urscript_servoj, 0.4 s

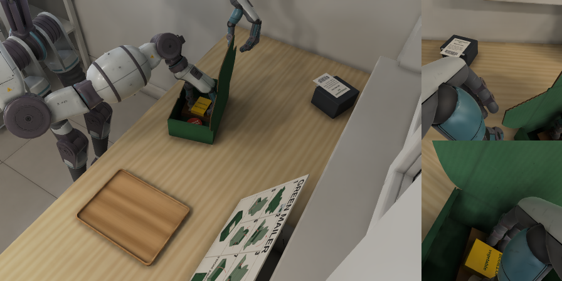R joints 35 17 -58 101 0 -83 62, 591 68 44, 1 0 -100, 100 -3 1, 57, tips 21 19 153, 30 97 155, 5 97 154. L joints 26 48 -22 104 61 -60 41, 643 263 184, -10 -55 -83, -99 -5 15, 24, tips 22 -36 153, 29 -80 155, 6 -81 154. Torso joints 566. Base. Camera 945 -738 928, -23 59 -78, 92 39 2
servoj([0.6146, 0.2972, -1.0192, 1.7653, -0.0008, -1.4415, 1.0738]) # right
rq_move(132) # right
set_thumb([0.021, 0.019, 0.153]) # right
set_index([0.030, 0.097, 0.155]) # right
set_middle([0.005, 0.097, 0.154]) # right
servoj([0.4493, 0.8450, -0.3840, 1.8238, 1.0698, -1.0529, 0.7106]) # left
rq_move(203) # left
set_thumb([0.022, -0.036, 0.153]) # left
set_index([0.029, -0.080, 0.155]) # left
set_middle([0.006, -0.081, 0.154]) # left
set_torso([0.566])
set_base([0.000, 0.000, 0.0000])

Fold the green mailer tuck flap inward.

servoj([0.6329, 0.2955, -0.9981, 1.8199, 0.0210, -1.5071, 1.0516]) # right
rq_move(145) # right
set_thumb([0.021, 0.023, 0.153]) # right
set_index([0.030, 0.093, 0.154]) # right
set_middle([0.005, 0.094, 0.154]) # right
rq_move(202) # left
set_thumb([0.022, -0.035, 0.153]) # left
set_middle([0.006, -0.080, 0.154]) # left
set_base([0.000, 0.000, -0.0001])
